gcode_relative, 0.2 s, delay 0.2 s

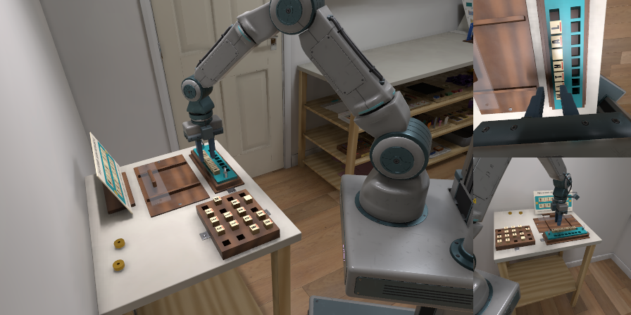R 575 -147 88, 1 0 -100, -80 -60 -1, 26. Base. Camera 243 714 615, 23 -83 -51, -97 -22 -8

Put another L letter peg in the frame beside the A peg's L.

G91 G1 X-21.3 Y38.9 Z0.2
